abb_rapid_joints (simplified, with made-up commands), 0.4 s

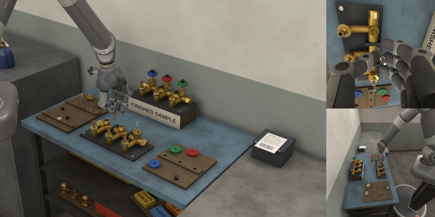R joints -35 26 -16 123 16 29 -46, 505 184 122, 12 10 -99, 76 63 16, 5, tips 0 -13 175, 30 9 176, 0 15 179, -30 9 176. Torso joints 810. Base. Camera 324 -1283 917, 22 85 -48, 97 -24 2
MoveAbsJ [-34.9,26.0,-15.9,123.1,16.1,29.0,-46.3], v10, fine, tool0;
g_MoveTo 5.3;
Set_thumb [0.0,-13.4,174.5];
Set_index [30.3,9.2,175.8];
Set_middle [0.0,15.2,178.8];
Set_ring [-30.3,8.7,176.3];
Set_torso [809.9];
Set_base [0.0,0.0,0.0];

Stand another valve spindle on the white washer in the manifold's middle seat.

MoveAbsJ [-21.1,27.8,-8.5,121.6,17.0,29.8,-69.8], v150, fine, tool0;
g_MoveTo 0.0;
Set_thumb [0.0,-7.0,171.4];
Set_index [30.3,9.9,175.7];
Set_middle [0.0,5.6,175.6];
Set_ring [-30.3,8.6,176.4];
Set_base [-0.1,0.0,0.0];
